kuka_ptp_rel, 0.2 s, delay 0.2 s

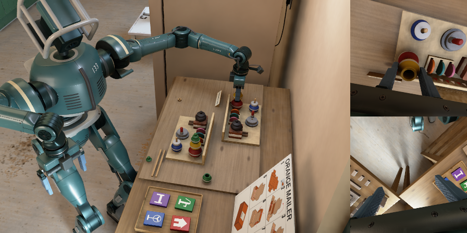R joints -21 135 29 112 -51 76 -143, 392 -278 261, 0 0 -100, 0 100 0, 110. L joints 81 78 -82 71 -91 89 22, 427 588 102, 0 0 -100, 50 -87 0, 44. Torso joints 351. Base. Camera 1112 -556 1088, -52 55 -65, 74 68 -2

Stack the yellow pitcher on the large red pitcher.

L: PTP_REL {A1 -0.56, A2 -0.11, A3 -0.20, A4 -0.24, A5 0.13, A6 -0.76, A7 0.04}
L: GRIP(38.2)
